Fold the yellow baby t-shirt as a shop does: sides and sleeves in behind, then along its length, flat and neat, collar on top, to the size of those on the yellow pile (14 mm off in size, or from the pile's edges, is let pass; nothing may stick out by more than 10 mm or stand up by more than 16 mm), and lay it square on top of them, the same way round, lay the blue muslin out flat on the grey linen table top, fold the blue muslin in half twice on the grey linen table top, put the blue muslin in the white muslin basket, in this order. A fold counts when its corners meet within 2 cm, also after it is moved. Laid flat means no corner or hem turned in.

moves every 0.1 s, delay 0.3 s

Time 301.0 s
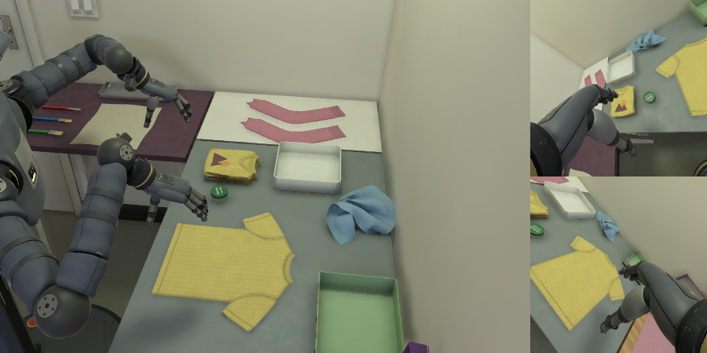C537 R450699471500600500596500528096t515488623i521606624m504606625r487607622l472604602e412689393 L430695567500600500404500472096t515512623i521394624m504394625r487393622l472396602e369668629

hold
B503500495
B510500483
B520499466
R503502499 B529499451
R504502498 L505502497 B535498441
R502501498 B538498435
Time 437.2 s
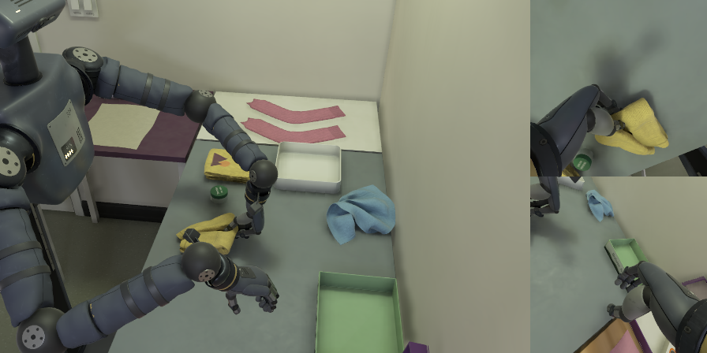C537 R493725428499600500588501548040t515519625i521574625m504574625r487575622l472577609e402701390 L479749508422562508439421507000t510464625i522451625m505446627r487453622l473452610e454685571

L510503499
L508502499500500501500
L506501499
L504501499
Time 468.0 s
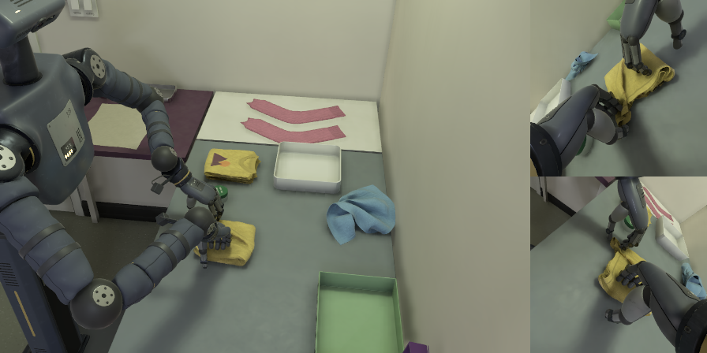C537 R464756494498600493521507598060t515509625i522584625m504584625r487585622l473587609e422699406 L457758532505600498403505525029t515476624i521431626m504431625r487430622l473428609e406706616

L502502500i500507499m500505500r500506500l500505500
Lt500496500i500506500m500505500l500505500
L501501499t500497500i500505500m500505500r500505500l500506500
Ri499500500 L502502499t500497500i500505500m500505500r500506500l500506500
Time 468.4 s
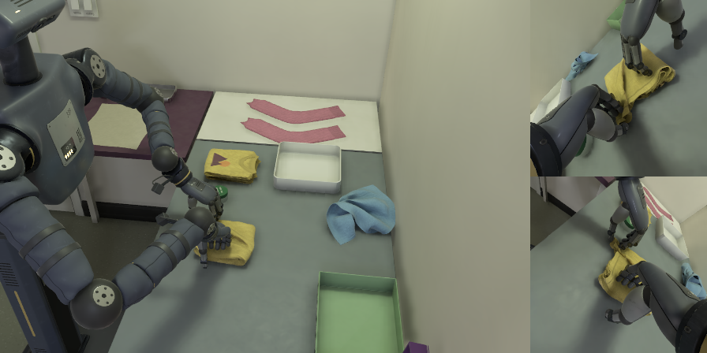C537 R464756494498600494521507598060t515509625i521584625m504585625r487585622l473587609e422699406 L457758532505600499403505524018t515471624i521437626m504437625r487438621l472435609e406706616

Lt500496500i500506500m500505500r500506500l500506500
L501502500t500496500i500506500m500505500r500506500l500506500
Rm501500500 L501502500t500496500i500507499m500505500r500506500l500506500
Lt500495500i500507498m500506500l500506500
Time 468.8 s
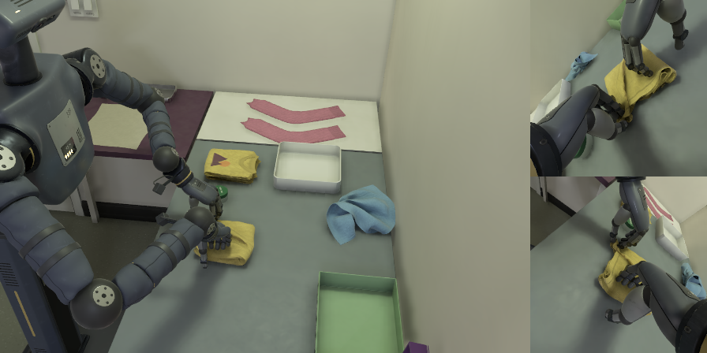C537 R464756494498600494521507598060t515509625i521584626m504585625r487585622l473587609e422699406 L458758531505600499403505525007t515466624i521444626m504443625r487445622l472442609e407706616

Lt500495500m500506500
Rm499500500 Lt500494500
L499503500t500495499m501502499
Ri501500500 Lt501486496i499508497m501504498
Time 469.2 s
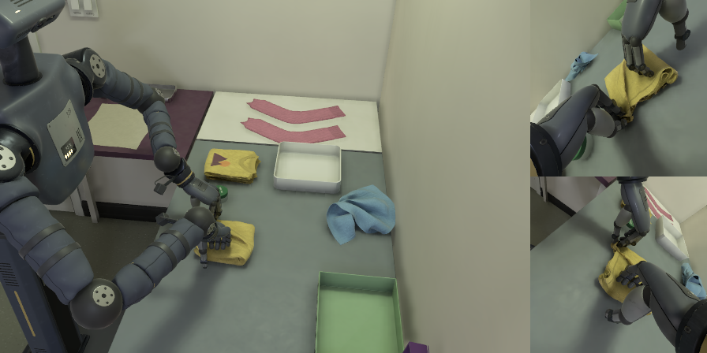C537 R464756494498600494521507598060t515509625i521584626m505584625r487585622l473587609e422699406 L459758531505600499403505524000t515463625i521449626m504449626r487452622l472449610e407706616

Lt502479492i498512495m501507496
Lt502476490i498514494m501508496
hold
Ri500501499 L500502500
hold
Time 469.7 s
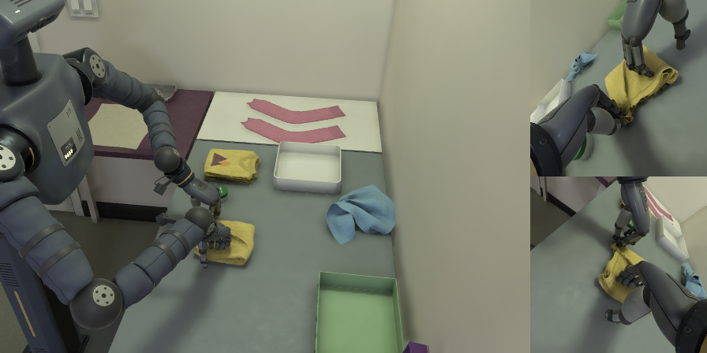C537 R464756494498600494521507598060t515509625i521584626m504584625r487585622l473587609e422699406 L459758531505600499403505525000t515462625i520450625m504452626r487453622l472452610e407706615

Rm501500500
hold
Ri500500501
L500501500
L500499500500501499500
L501495501499503497500
L501490501498505496500
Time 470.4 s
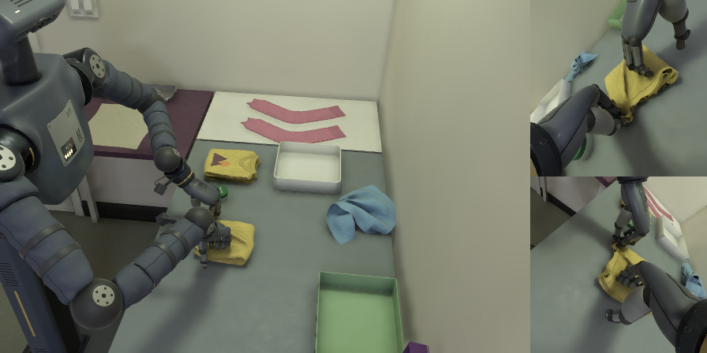C537 R464756494498600493521507598060t515509625i521585625m504584625r487585622l473587609e422699406 L459758531505600499403505525000t514462625i520450625m505452626r487453622l472452610e407706615

Rm499500500 L502488501498506495500
L502487501499506495500
L503487502499506495500
L504488501498507496500
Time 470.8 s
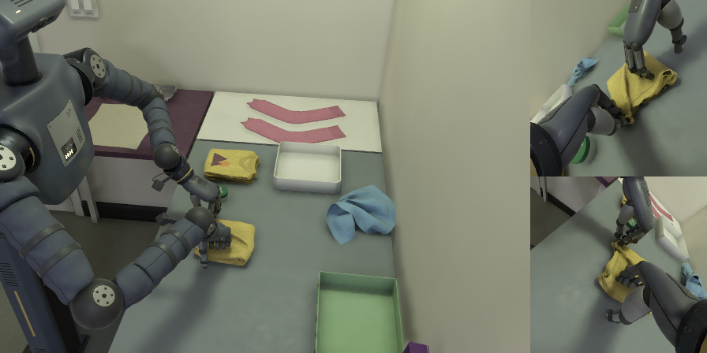C537 R464756495498600494521507598060t515509625i521584626m504584625r487585622l473587609e422699406 L459755532509600497405510530000t514462625i520450625m505452626r487453622l472452610e406704618

L504489501497507496500
Rm500500501 L504489501497507496500
L505490501498507496500
L505491502498507496500
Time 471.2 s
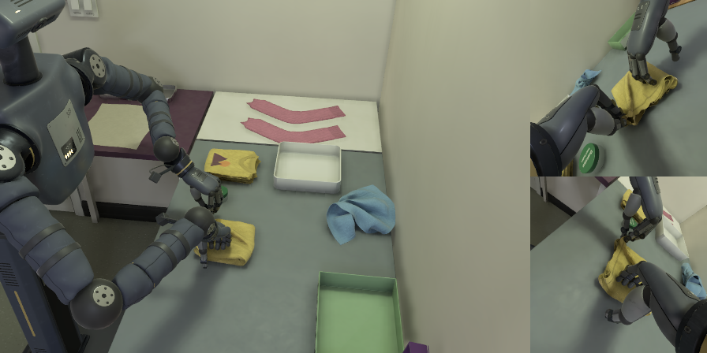C537 R464756494498600494521507598060t515509625i521584626m504584625r487585622l473587609e422699406 L461750532516598493409517539000t515462625i520450625m505452626r487453622l472452610e406700621

L505492501498506497500
L504495501499504498500
L502498500499502498500
Rm500501500 L501499500500501499500
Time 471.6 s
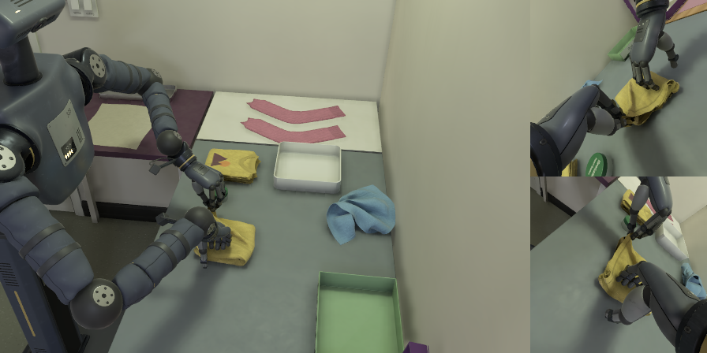C537 R464756494498600494521507598060t515509625i521584626m504584626r487585622l473587609e422699406 L463745533521597488415524547000t515462625i520450625m505452626r487453622l472452610e405694625

hold
Ri499500499m500501499
hold
hold
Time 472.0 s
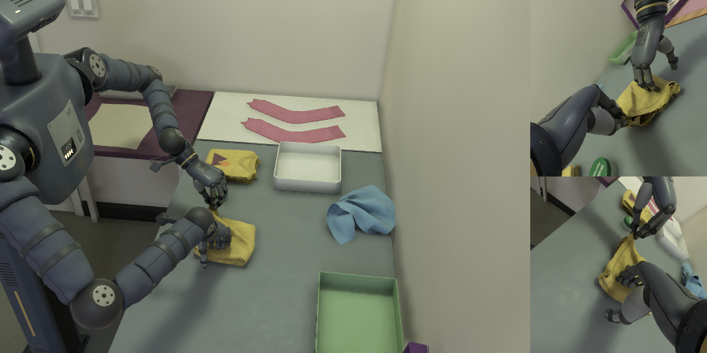C537 R464756495498600494521507598060t515509625i521584626m504584626r487585622l473587609e422699406 L464744533522597487417526550000t515462625i520450625m505452626r487453622l472452610e405693627

hold
Ri501500501
Rm501500501
hold
hold
hold
hold
hold
Ri500501500m499500500
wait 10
Ri500500499
hold
hold
Rm500501500
hold
Ri500501501
Rm501500500
hold
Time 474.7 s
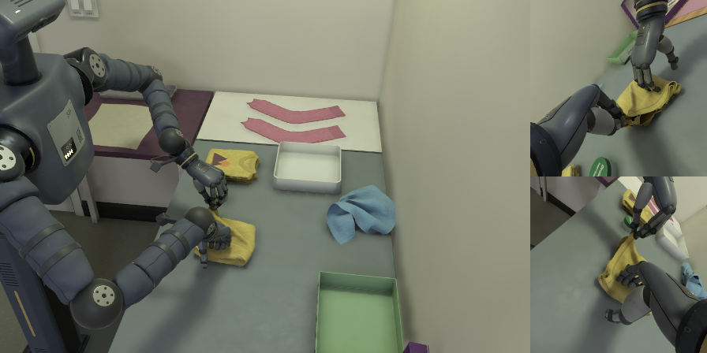C537 R464756494498600493521507598061t515509625i521585625m504585625r487585622l473587609e422699406 L464744533522597487417526550000t515462625i520450625m505452626r487453622l472452610e405693627

hold
Ri499500500
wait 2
Rm499500500
R500500500t500506500i501494500m499494500r500493500l500493500
R500498499t500512500i501488500m500488500r500488500l500488500
R500495499501501500500i501488500m500488500r500488500l500488500
R500492499502502499500i500493500m500494500r500495500l500496500
R500490499502503499500t500504499m500499500r500495500l500495500
R499488499502503499500t500499500i500498500m500499500r500498500l500498500
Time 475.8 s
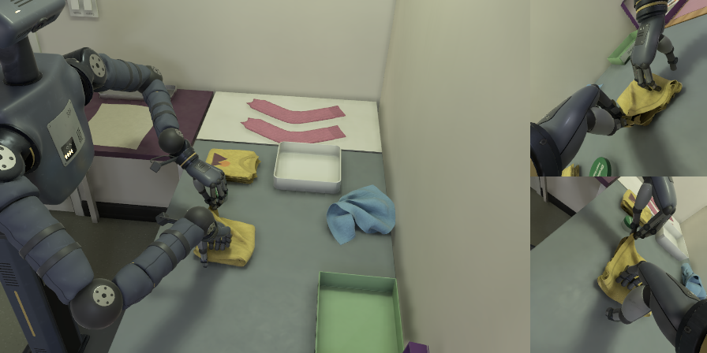C537 R464755494498600493521507598050t515514625i521579626m504579625r487579622l473580609e422699406 L464744533522597487417526550000t515462625i520450625m505452626r487453622l472452610e405693627

R499487499503504499500t500501500i500499500r500497500l500497500
R499488499504506499500t501507499i500495499m500498500r500496500l500496500
R497491498504509498500t500501500i500498500r500499500l500499500
R494494498505512497500t500503500i500498500l500501500
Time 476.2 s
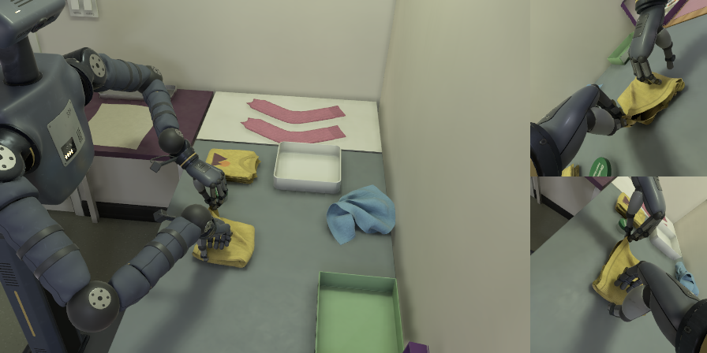C537 R463751494499600497525503597036t515522624i521572626m504573625r487571622l472572609e421698403 L464744533522597487417526550000t515462625i520450625m505452626r487453622l472452610e405693627

R492495499506514496500t500509498i500495499m500497499
R489496500505515496500t500501500i500499500m500499500r500501500
R488496500505515496500i500502500
R487497500505514496500
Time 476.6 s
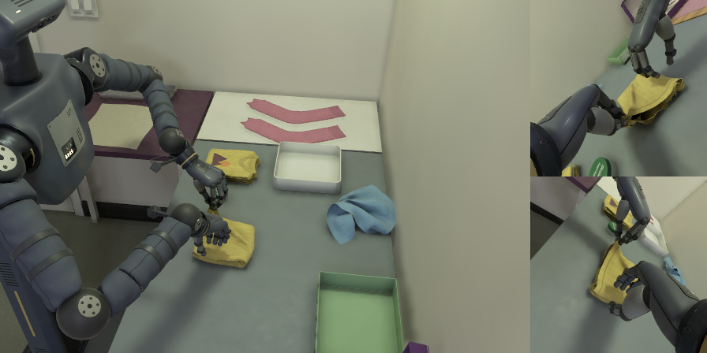C537 R462747494503600503538496593031t515524624i521569625m504571625r487569622l472571609e416699399 L464744533522597487417526550000t515462625i520450625m505452626r487453622l472452610e405693627

R487497500505514496500
R487498501506515497500t500499500
R488498501506515496500
R490499501505515496500
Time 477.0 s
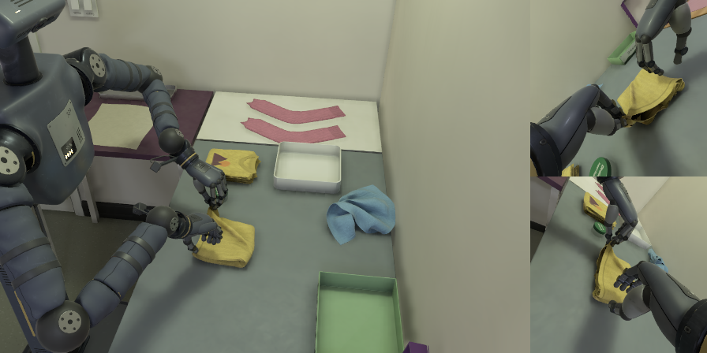C537 R458745494510599510557486581028t515526624i521569625m504570625r487570622l472572609e406705396 L464744533522597487417526550000t515462625i520450625m505452626r487453622l472452610e405693627

R491500501505515495500
R492502501505514492500
R493503502504514491500
R494503504504514490500
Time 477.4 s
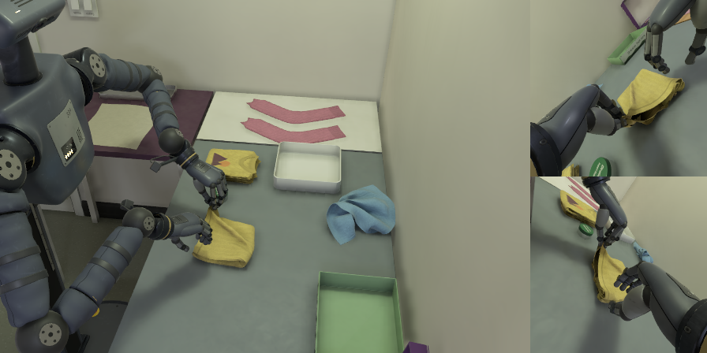C537 R453744494518597515573476564030t515525624i521569625m504570625r487570622l472572609e394714398 L464744533522597487417526550000t515462625i520450625m505452626r487453622l472452610e405693627

R495504505504514490500e466518520
R496506505504513491500
R497506505504511492500
R498504504503509494500
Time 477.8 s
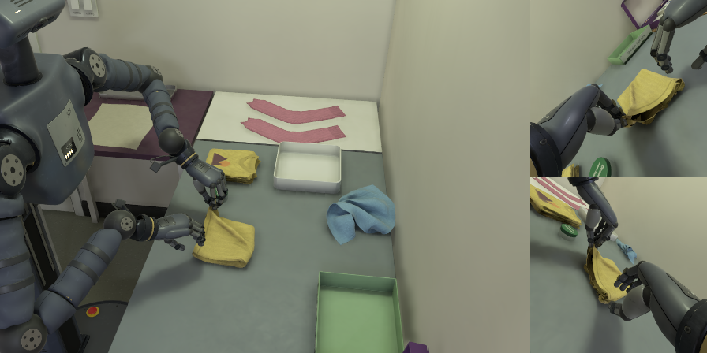C537 R450745495534593517581462545030t515525624i521569625m504570625r487570622l472572609e378723404 L464744533522597487417526550000t515462625i520450625m505452626r487453622l472452610e405693627

R498503503502507495500
R499503502501505496500
R499502501
R500500500500501499500
